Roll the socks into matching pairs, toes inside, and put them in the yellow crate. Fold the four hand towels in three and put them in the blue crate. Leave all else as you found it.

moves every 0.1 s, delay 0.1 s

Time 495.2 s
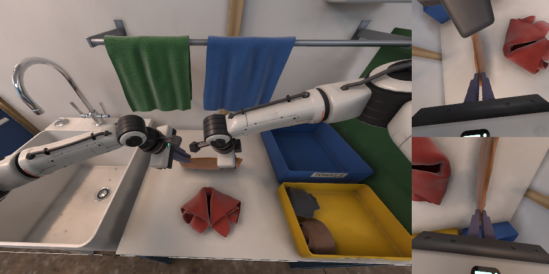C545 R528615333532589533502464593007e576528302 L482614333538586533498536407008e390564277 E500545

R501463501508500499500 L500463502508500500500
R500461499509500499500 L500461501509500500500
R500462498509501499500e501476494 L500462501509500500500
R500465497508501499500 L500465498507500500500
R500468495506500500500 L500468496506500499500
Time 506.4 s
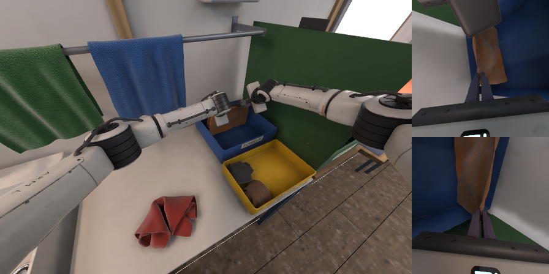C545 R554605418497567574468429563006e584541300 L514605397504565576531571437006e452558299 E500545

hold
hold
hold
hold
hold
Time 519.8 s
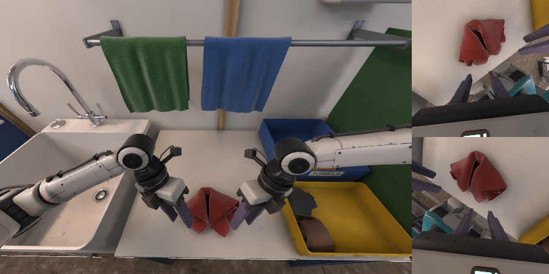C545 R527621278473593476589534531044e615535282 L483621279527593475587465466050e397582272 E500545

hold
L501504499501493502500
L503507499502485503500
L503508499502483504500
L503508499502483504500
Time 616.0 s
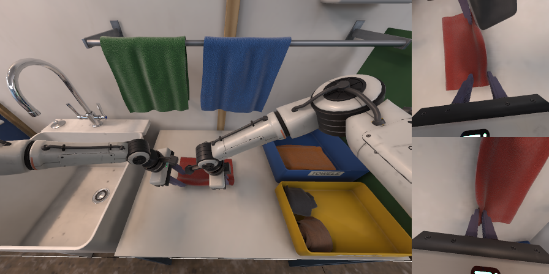C545 R523643323532593519501479598011e561535304 L476643325537591516499518402043e390551282 E500545

hold
hold
L500500500500500500495
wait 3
L500500500499500500495
hold
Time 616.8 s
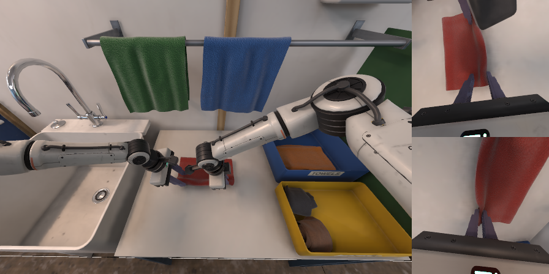C545 R523643323532593519501479598011e561535304 L476643325537591516499518402038e390551282 E500545

L500501500500500500495
hold
L500501500500500500495
hold
L500501500500500500495
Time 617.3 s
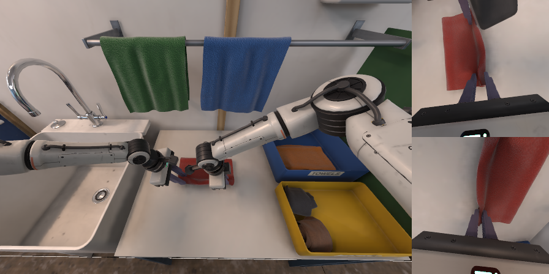C545 R523643323532593519501479598011e561535304 L476643325537591516499517402023e390551282 E500545

hold
L500501500500500500495
hold
L500501500500500500495
hold
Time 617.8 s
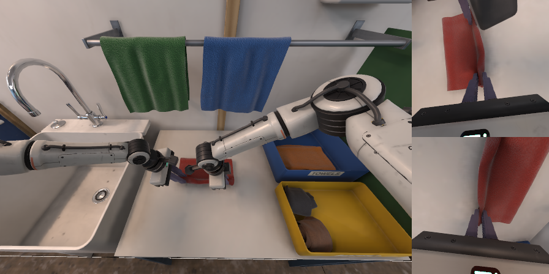C545 R523643324532593519501479598011e561535304 L476643325538591516499518402014e390551282 E500545

L499501500499500500497
hold
L499502499
hold
L499502499500500501497
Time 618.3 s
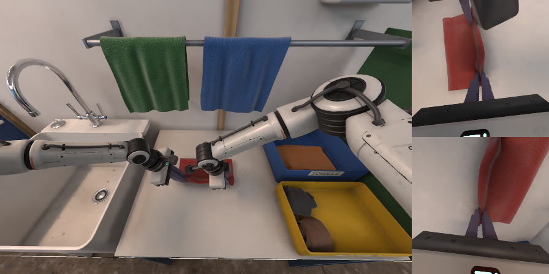C545 R523643323532593519501479598011e561535304 L476643325538591515499517402007e390551282 E500545

L499502500500500501504
hold
L500502501
hold
L499502502
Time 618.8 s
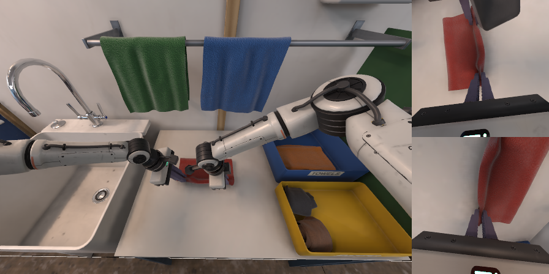C545 R523643324532593519501479598011e561535304 L476643325538591516499517402007e390551282 E500545

hold
L500502503
hold
L499502503
L499502503
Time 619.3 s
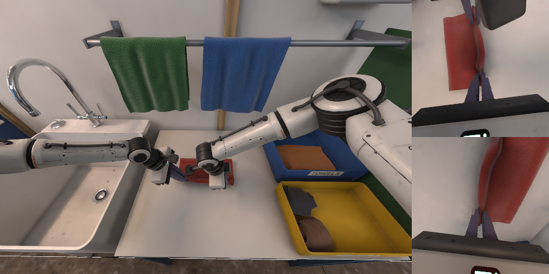C545 R523643324532593519501479598011e561535304 L476642326538591515499517401007e390551283 E500545

L499502503
L500502503
L500502503
hold
L499502502
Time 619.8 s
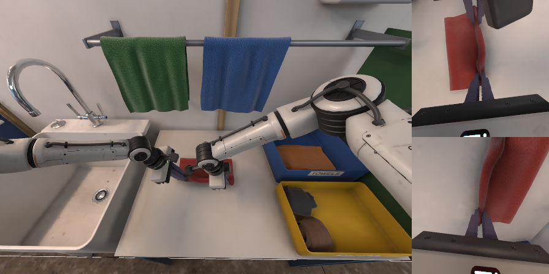C545 R523643324532593519501479598011e561535304 L476642327538591515499517401007e391551283 E500545

L499502503
hold
L500502503
L500502503
L499502503
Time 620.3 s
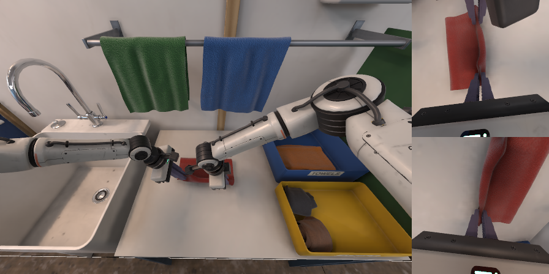C545 R523643324532593519501479598011e561535304 L476642328538591515499517401007e391551283 E500545

L499502503
hold
L500501503
hold
hold
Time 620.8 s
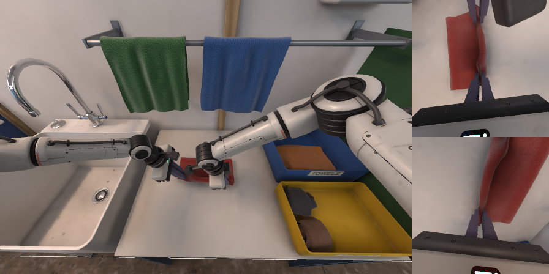C545 R523643324532593519501479598011e561535304 L476642329538591515499517401007e391551284 E500545

L499502502
hold
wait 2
R500493503501500500496 L500495503502500500500
R500485506501500500504 L500489504503500500500
R500482506501500500500 L501485505503500500500
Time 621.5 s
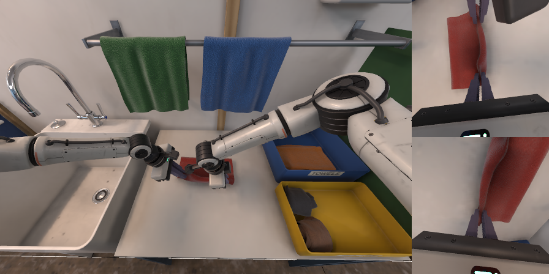C545 R522640324531593520501478598011e561534304 L476641329538591517499518402007e391550283 E500545

R500483506501500500500 L501484504503500500500
R500483507502500500500 L501485503503500500500
R500482506502500500504 L501484504504500500500
R501478507504500499500 L500480505505500500500
R501473508505500499500e501481497 L500476506506500500500
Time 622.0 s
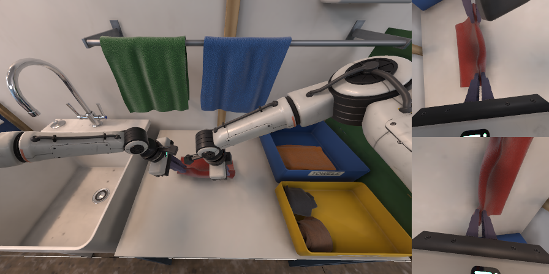C545 R522630328531592523501475597008e564528303 L477632331537590522499525403007e389547282 E500545

R500471509506500500504e502479496 L500475506506500499500
R500471509506500500500e502479495 L500474506506500499500
R500471509506501499500 L500474506506500500500e496487497
R500470509506501499500 L501473505506500500500
R500466506507500500500 L500468502507500500500
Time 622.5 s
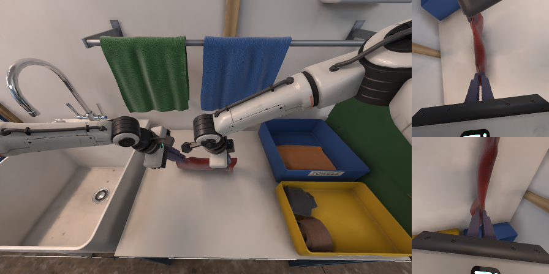C545 R522614333532589534501464593007e565517301 L477617335538587532499536407007e386541280 E500545

R500462502509500500500 L500463500509500500500
R500460500509500500500 L500460498509500500500
R500460500509500499500 L500460497509500500500
R500463498507500499500e502476488 L500463496508500500500
R500465496506500500500e502478488 L500466495506500500500
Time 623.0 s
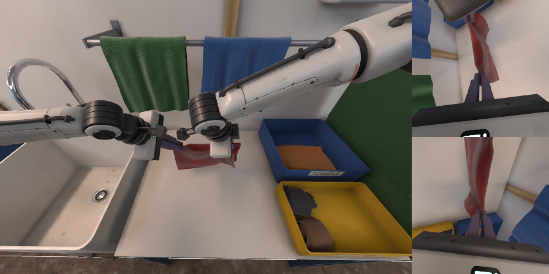C545 R522593334532582548500450586007e568505296 L476596334538580546499550414007e382534275 E500545

R500466495506500500500e503480488 L500467495506500500500
R500470495505500499500 L500470496505500500500
R499482497503500499500 L500481497503500500500
R500494499501501500500
hold
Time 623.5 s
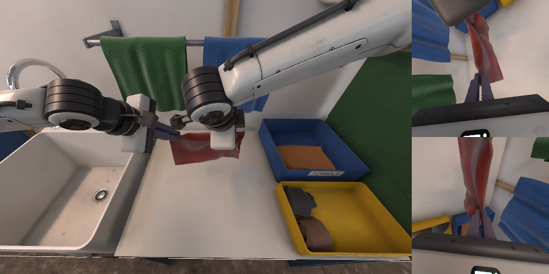C545 R522578331532578554500443582007e569496290 L476582331538576553499557418007e380529272 E500545

hold
hold
hold
hold
hold
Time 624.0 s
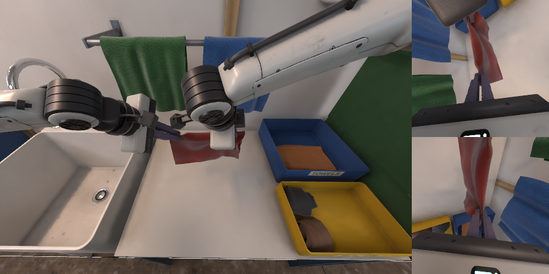C545 R522578331532578554501443582007e569495290 L476582332538576552499557418007e380529272 E500545

hold
hold
hold
hold
B500500497
B500500487
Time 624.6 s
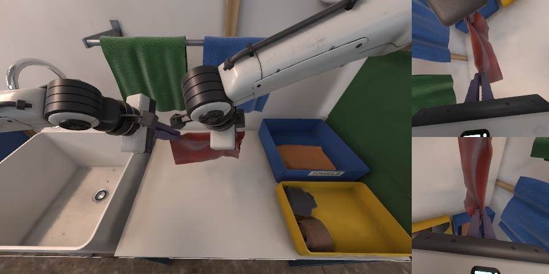C545 R522578331532578554501443582007e569495290 L476582332538576552499557418007e380529272 E500545

B500500473
R501500500 L502500501 B500500459
B500500447
R501500500 L501500500501501500504 B500500438
R501500500 B500500432
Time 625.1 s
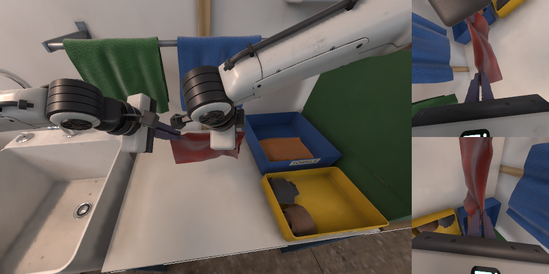C545 R522578331532578554500443582007e568495292 L477582332538576553499557418007e379529269 E500545

B500500430
R501500500 B500500431
B500500436
B500500443
L500499500500500500500 B500500453
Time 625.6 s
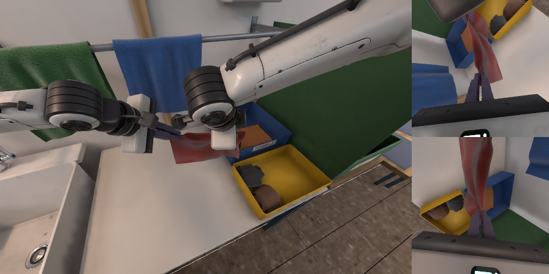C545 R523578331532578554500443582007e568495292 L477582332538576553499558418006e379529269 E500545

B500500466
R499500500 L499500500 B500500481
R498500500
L498500499
Le499496498
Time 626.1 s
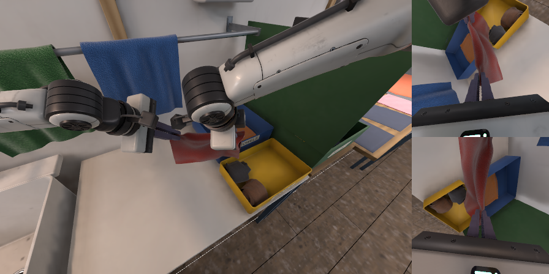C545 R522578331532578554500443582007e570496290 L477582332538576553499557418006e380529272 E500545

hold
R500499500
hold
hold
hold
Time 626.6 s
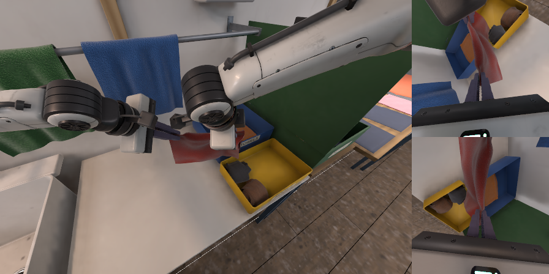C545 R522578331532578554500443582007e569495290 L477582332538576553499557418006e380528271 E500545

hold
hold
hold
R508500515502497500500 L508499510501497500500
R516500531503494500500 L516497521503494501500
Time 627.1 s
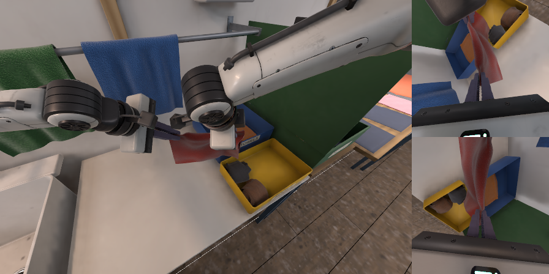C545 R523578332532578555500442582007e570495290 L477582332538576553500558418006e380528272 E500545

R520501537503493501500 L520497525503493501500
R519500537504492501500 L519497524503492501500
R517500535504492500500e523506497 L518496523504492500500
R517500535504492500500e521505496 L519496524504493500500
R517499536504493501500 L520497524504493500500
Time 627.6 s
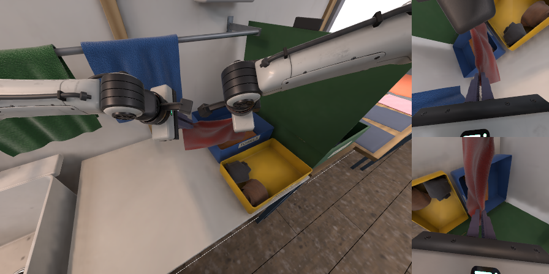C545 R533578352523574563489438578007e582499290 L487580346529573562510562422006e393526285 E500545

R517499536503493501500 L519497524504493501500
R517500536503492501500 L519496524504493501500
R516500535504492501500 L519496524504492500500e533497515
R514500533504493501500 L517499523503493500500e530498512
R512501531503494501500 L515500523503495500500e527502510
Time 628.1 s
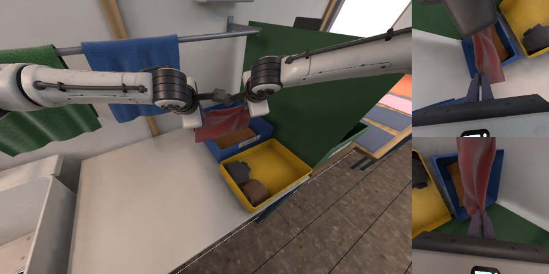C545 R542578372513571569479433572007e593505289 L498578359519569570520567428006e411525295 E500545

R511501530503495501500 L513501523503495500500e524502508
R511501530503495500500 L513501522503495501500
R512501530503495501500 L514501522503495501500
R511501530502495501500e501508503 L514502522503495501500
R510500530503495501500e499507504 L514501523503495500500
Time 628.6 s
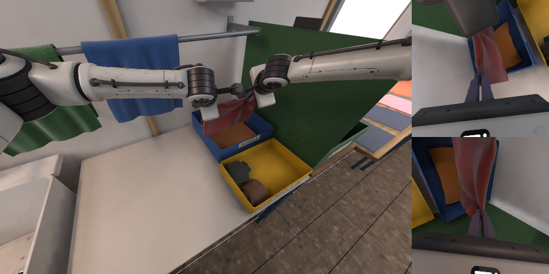C545 R548579390505568573474430567007e596511290 L506579372510567574525570433006e426526300 E500545

R510501530503495501500 L514501523503495500500
R511502530503495501500 L514502523503495501500
R510503529503495501500 L513503522503496501500
R503510524503497501500 L505510520503497501500
R496517520503499501500 L497518518503499501500
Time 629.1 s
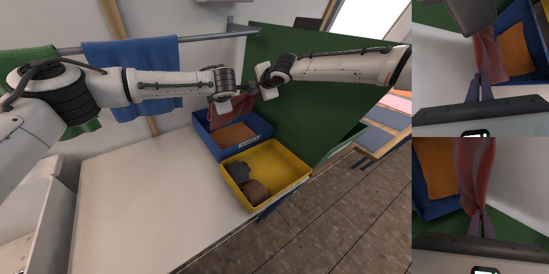C545 R554581406497565576469427561007e595517293 L513581385503564577530573439006e442529302 E500545

R492521519503499501504 L494521518503500501500
R492522518503499502500 L493522518503500501500
R493522518503500502500 L494522517503499501500
R494522518503500501500 L494522517503499501500
R493522518503499501500e480520508 L493522517503500501500
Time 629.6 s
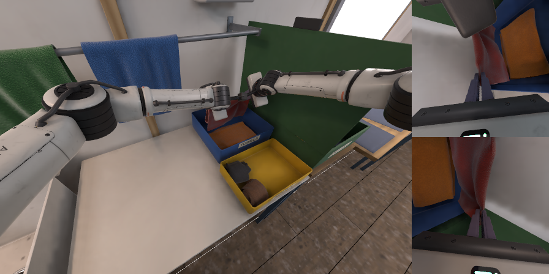C545 R550593416494562579470424558007e587528299 L509593395500560580529577442006e446538302 E500545

R494521517503499501500 L494521516503500501500e508514499
R496519511 L497519509e508511499
R499517503 L499517502e505507499
R503514496499500499500 L502514496499500499500e501507499
R504512493498500499500 L504513492497500498500e501505500
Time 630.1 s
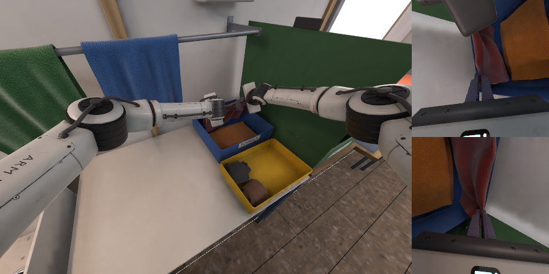C545 R548604422493560580470422555007e578538302 L507604400499558581528578445006e450545302 E500545

R505512491497500498500 L504512491497499498500e500503499
R505512491496500498500 L505511491496499498500
R503510495496500498500 L503510495496500498500
R501509499496500498500 L500509499497500498500
R499508501497500498500 L499509501497500498500
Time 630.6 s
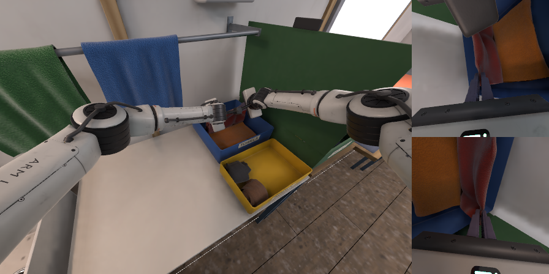C545 R550611418495565576468427560007e579539302 L509611396501563577531573439006e450547302 E500545

R499508501497500498500 L499508501497500498500
R500508501497500498500 L500507500496500498500
R500507501497500498500 L500507500496500498500
R499505500 L500505500
hold
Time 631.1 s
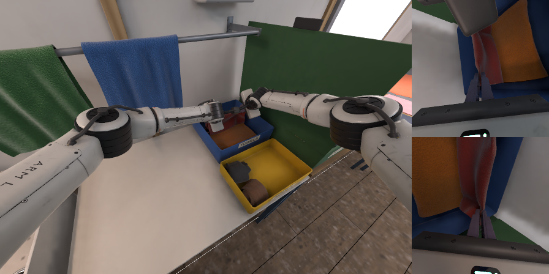C545 R550615419498569572465432565007e574544303 L509615397504568573534568435006e451549301 E500545

hold
hold
hold
R500499500499500500500
hold
hold
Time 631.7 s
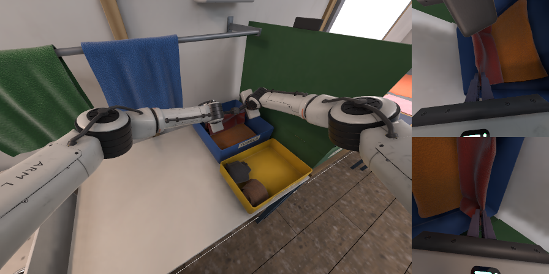C545 R550615419498569572465432565007e574544303 L509615397504568573534568435006e451550301 E500545

hold
hold
hold
R502506495498500499500 L502505496497499498500
R505511491495500498500 L504510492495499497500
R506512490494500497500 L506512490495500497500
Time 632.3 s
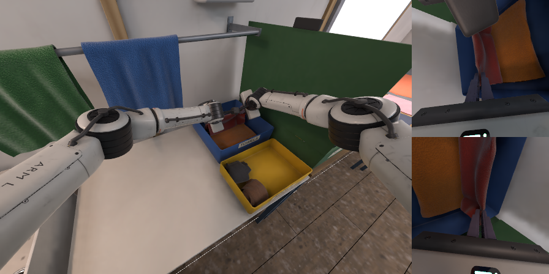C545 R550617417498571570465434566007e574544303 L510617395504570571535566433006e451550301 E500545

R506511490495500497500 L506512489495500497500
R505512489495500497500 L505512489494500497500
R506512490494500497500 L505512490494500497500
R506512490493500497500 L505512490493500497500
R505512488493500496500 L506512489493500497500
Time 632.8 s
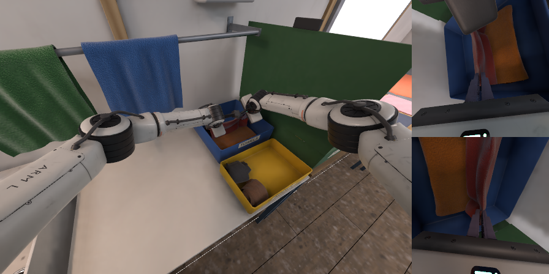C545 R554623412503578562461444573007e574546302 L513623390508576564538557427006e451553301 E500545

R505511488493500496500 L506512488493500497500
R506511489493500497500 L506511488493500496500
R506512489493500497500 L505511489493500496500
R506512489493500496500 L505512489493500496500
R505510489493500496500 L506511489493500496500
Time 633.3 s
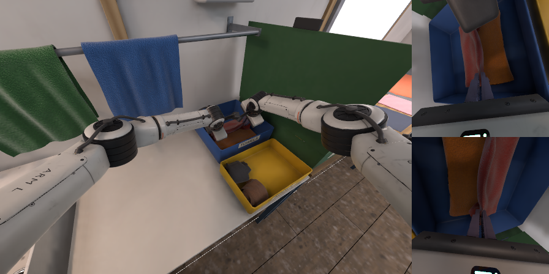C545 R557630406508585551458456579007e572548302 L516630384514583553542544421006e451556300 E500545

R505508490493500496500 L505509490493500496500
R505508490492501496500 L505508490492500496500
R506509490492501496500 L505508490492500497500
R506509490493500495500 L505508489493500496500
R505508489493500496500 L505508490493500496500
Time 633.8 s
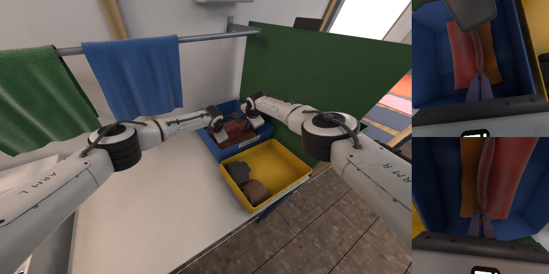C545 R560635400515591539455471585007e564553302 L519635378520589541545530415006e453558299 E500545

R502505492 L503505494
R501502497498500499500
hold
hold
hold
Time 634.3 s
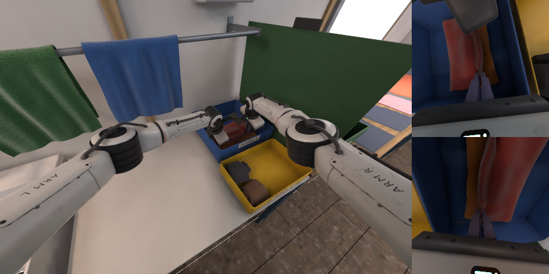C545 R561636398517592535454476586007e557556302 L520637376522590537545524414006e453560299 E500545

hold
hold
L499501501499500500500
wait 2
R501500498499500500521e509495501 L501501498500500500522
R502500497e517491502 L502501496
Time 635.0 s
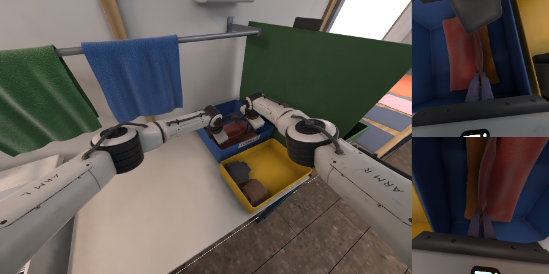C545 R561636398517592535454476586007e557556302 L520637376522590537545524414006e454560299 E500545

R504500496499500499500e517492501 L502500495499500499500
R502500495 L502500495
R502500495 L502500495
R503499495499500500500 L502499496499500500500e500496501
R502495496 L502495496e498493502
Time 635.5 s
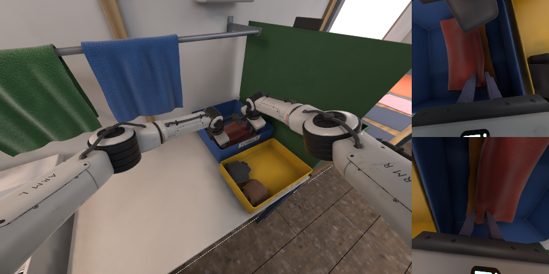C545 R562636396518592534454477586028e566552303 L521637374523590536546523414028e452560299 E500545

R501491496 L502491495
R501489495 L501489495
R501487494 L501487495
R499482492 L500482493
R498476491501500501500 L498476492501500501500
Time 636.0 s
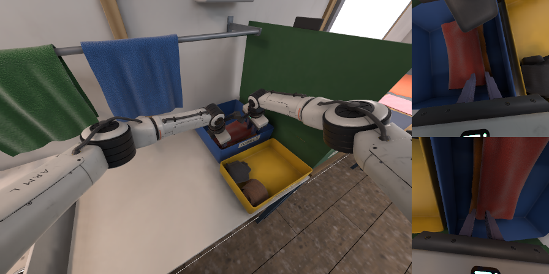C545 R563631393518593533454478586028e573545303 L522632371523590536546523414028e449556300 E500545

R497473491502500501500 L497473492502500501500
R497474491502500501500e517473494 L497473491502500501500
R494474490503501502500 L494474490503500502500
R491474489504501503500 L491474490504500503500
R490474489504500503500 L490474489505500503500
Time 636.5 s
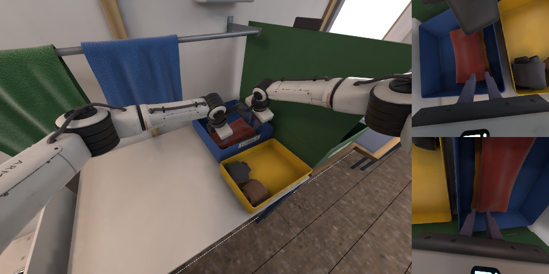C545 R561617388516591538455473585028e584531300 L520617366521589540545527415028e441549302 E500545

R490476490504499502500 L491476490504500502500e486483501
R494486494502500501500 L494486494502500501500
hold
R500501501500500501500
hold
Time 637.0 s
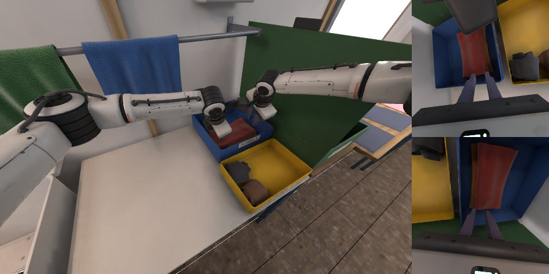C545 R557607384513589543456467583028e590524297 L516608362518587546544534417028e435542302 E500545

hold
hold
R500500500
R499497499503501500526 L499497500503501501526
R497491496508502501500 L497491499509502502500
